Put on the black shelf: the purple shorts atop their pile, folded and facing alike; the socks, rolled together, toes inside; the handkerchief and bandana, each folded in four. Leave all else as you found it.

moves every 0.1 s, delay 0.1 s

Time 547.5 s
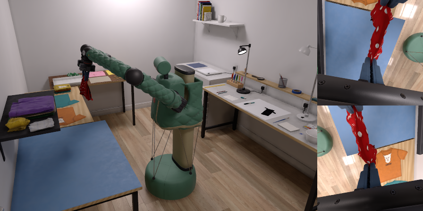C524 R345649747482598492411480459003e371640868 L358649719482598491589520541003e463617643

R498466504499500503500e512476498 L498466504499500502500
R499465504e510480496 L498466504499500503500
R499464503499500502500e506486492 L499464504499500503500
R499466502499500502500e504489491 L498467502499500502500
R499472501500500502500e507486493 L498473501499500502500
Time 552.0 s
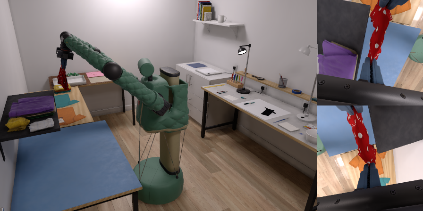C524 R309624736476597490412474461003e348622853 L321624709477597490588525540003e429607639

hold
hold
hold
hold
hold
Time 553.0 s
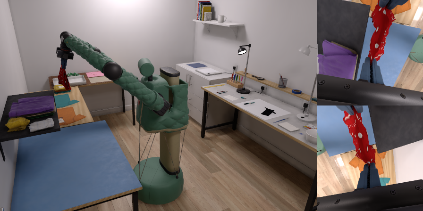C524 R309624736476597490412474461003e348622853 L321624709477597490588525540003e429607639

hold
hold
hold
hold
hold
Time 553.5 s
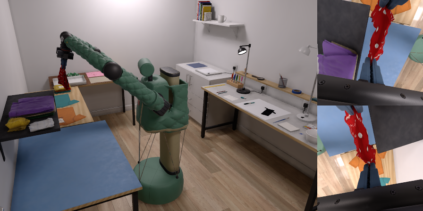C524 R309624736476597490412474461003e348622853 L321624709477597490588525540003e429607639

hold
R496498497500500501500 L497498497500500501500
R489497494499500502500 L490497493499500503500
R481498490498500504500 L482498490498500504500
R476498488498500505500 L477498488498500505500e487506507
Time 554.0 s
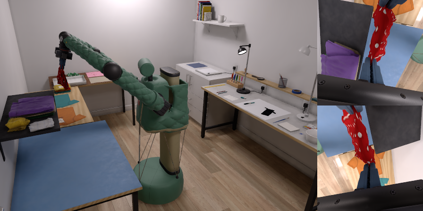C524 R306623734474596489412472461003e347622852 L318623707474596489588528539003e429607639

R474498487498499505500 L474498487498499505500e487505508
R473497487497499505500 L475497486497499506500e486506508
R474497487497499506500 L475497486497500506500e485508508
R474497487498500506500 L475497487498500506500e485509508
R474497486498500505500 L475497487498500505500e484509509
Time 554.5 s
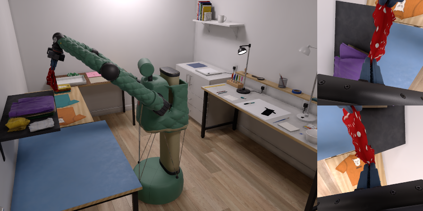C524 R290623728466593484416462461003e345623846 L303623700466593484584538538003e424609642

R474498486498500504500 L474498486498500505500e482510510
R474499487498500504500 L474499486498500504500e481511511
R474499487498500504500 L474499487498500504500e481511511
R474498487498500504500 L475498487498500504500e481511512
R475499487499500504500 L476499487499500504500e480512512
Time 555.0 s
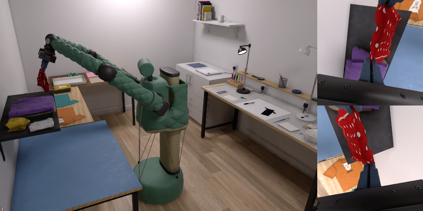C524 R273623720459589481419455463003e342624837 L286623692459589481581545537003e417612647

R475499486499500504500 L474499486499500504500e479513513
R474499486499500504500 L474500485498500504500e478514514
R474499486498500504500 L474500486498500504500e478514516
R474500487498500504500 L474500487499500504500e478515517
R475499488498500504500 L474499488499500504500
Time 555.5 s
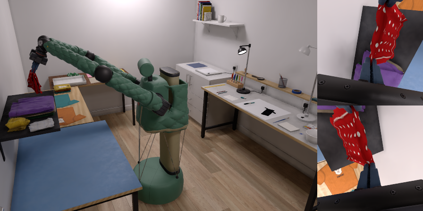C524 R260624713454586479421450464003e340626829 L273624685454586479578551536003e412615652

R475500487498500504500e494507473 L475500487498500504500
R474500487498500505500e493507472 L475500486498500504500
R475500486499500505500e494509471 L475500486498500504500
R475502487499500505500e493511471 L475502487498499505500
R474503487498500505500e493512471 L475503487498499505500
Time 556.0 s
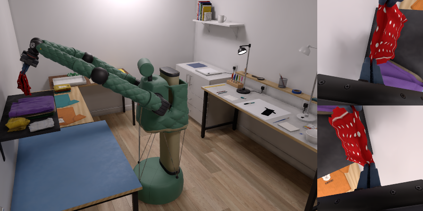C524 R245625706448582476425443466003e338627818 L258625678449582477575557534003e404620659

R474504488497500505500 L475504487498500505500
R476504488498500505500 L476505488498500505500
R481504490499500504500 L481504490498500504500
R487501492499500503500 L487502492498500503500
R495499496499500502500 L496500496
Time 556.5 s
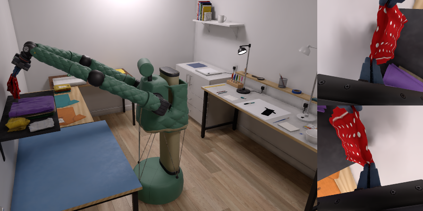C524 R231628700443578474429437468003e336631809 L244628672443578474571563533003e395627667

L502498499
L504497499500500501500
hold
R501499499
hold
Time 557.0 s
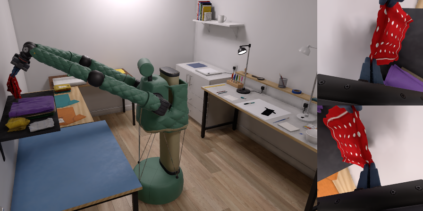C524 R231628700442577473430436468003e336632808 L243627672442577473570564532003e395628668

hold
hold
hold
hold
L503499499
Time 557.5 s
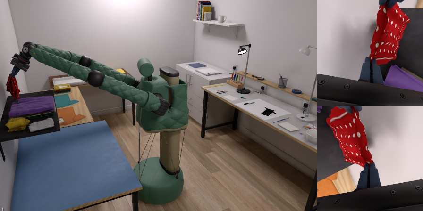C524 R230628700442577473430436468003e336632807 L243628672442577473570564532003e395628668

hold
R502500500 L502501499
R501504499500500501500 L502504499
R500509499 L501509499500500501500
R501514499500500501500 L501514499499500502500
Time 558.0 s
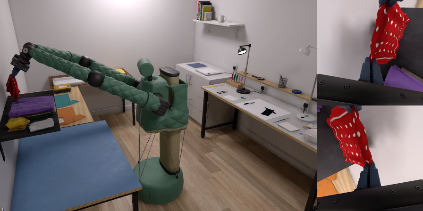C524 R230630699441576473431435468003e336632808 L243629672442577473570564532003e395628667

R504515500499500501500e495511501 L504516500e496510495
R510514503 L510515502
R516509506500500501500 L516510506
R518508507 L519508507
R518508507 L519508507
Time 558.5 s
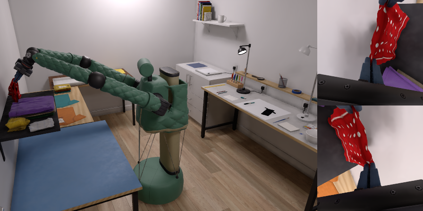C524 R234638701440575473432434469003e334635816 L247638673440575472568566531003e399627658

R518508506500500500500 L518508506500500501500
R518508506 L518508507e504502490
R518508507499500501500e498505512 L518508507e504501491
R518508508 L519507507500500501500
R518508507499500501500 L519508507
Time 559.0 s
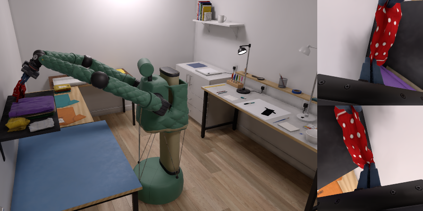C524 R243643705439574472432433469003e334636827 L255643677439574472568567531003e406624649

R518509505500500502500 L517510506500500501500
R517510506500500502500 L516511505499500502500
R516510506499500501500 L516511506
R516511506499500501500 L516511506499500502500e502503494
R514509506499500502500 L515510506e501503496
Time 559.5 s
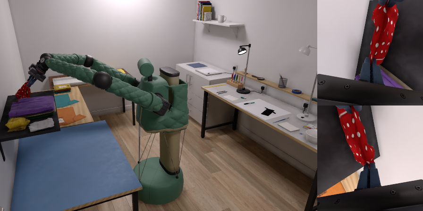C524 R251649709437572471434431471003e334638838 L264649681437572471565569530003e412623641

R512507504 L512507504500500501500
R508505503500499501500e498504501 L509504502500500501500
hold
hold
R502498499
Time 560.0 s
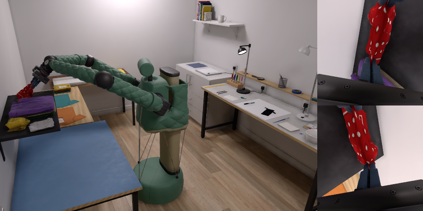C524 R255652711436571470436429470003e335638843 L268652683436570470564571530003e415621638

L502499500
hold
hold
R501497499 L501498499
hold
hold
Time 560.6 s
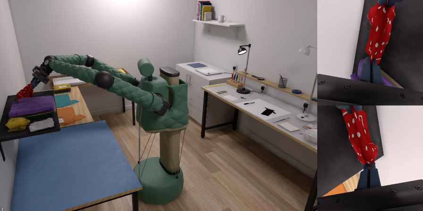C524 R255652711436571470436429470003e335638843 L268652683436571470564571530003e415621638

hold
R505502501499500501500 L505502501499500501500
R508507502499500503500 L508507502499500503500
R512512504498500505500 L512511504498500505500
R515515505498500506500 L515515505498500506500
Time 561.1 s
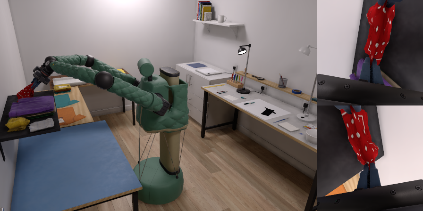C524 R256654711435569470437428471003e335639845 L269654684434569470563572529003e416621637

R516516506497500506500 L516516505497500506500e503503494
R516516506497500506500 L516517506497500506500e502502495
R517516506497500507500 L517516507497500507500e501503495
R517516507497500508500 L517516506497500508500e501504494
R516514506497500508500 L517513506497500508500
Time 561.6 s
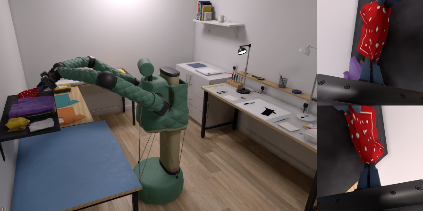C524 R264663715427559466446419475003e336644855 L276664687427559466554581525003e421620633

R516511506496500508500 L517511506496500507500
R517510506496500508500e500511511 L517509506496500508500
R516506507497500508500 L516506506497500508500
R514502505497500506500 L514503505497500506500
R511501503498500505500 L510501503498500505500
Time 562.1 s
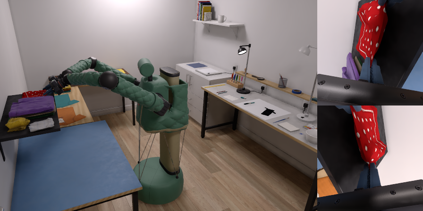C524 R272670719419545463459411481003e337649864 L285670691419545463541589519003e424619630

R506500501 L506501501e495502502
hold
L502498500
hold
hold
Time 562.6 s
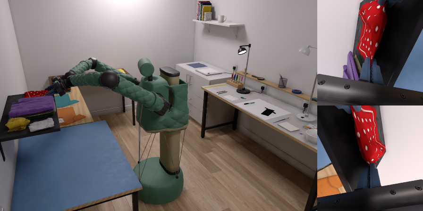C524 R274671719417541462463409483003e337650865 L287671692417541462537591517003e425618630

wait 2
R502497499500500500505 L501497499500500500505
R501496499500500500514 L501496499500500500513
R501495500 L501495499
R501494500500500500511 L501494499500500501511
hold
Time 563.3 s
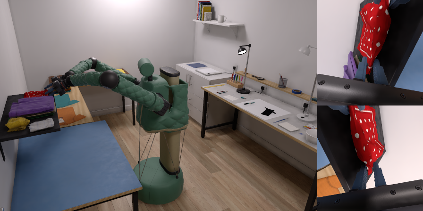C524 R274670720417541462463409483017e337650865 L287670692417541462537591517016e425618630

R502496499 L502496500500500500500
hold
R503497499500500501500 L502497500
R507498502 L507498502499500501500
R514499505499500501500 L514499505499500502500
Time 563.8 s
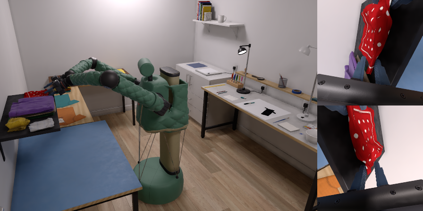C524 R274668719417541462463409483022e337649865 L287669692417541462537591517022e425618630

R522498509 L523498509500500501500
R528497512501500499500e505499509 L528496511501500499500e505496500
R529493512502500496500e506493508 L529494512502500495500e506494502
R526490510503500493500 L526491510503500492500e505494501
R515489505504500491500 L515489505504500491500
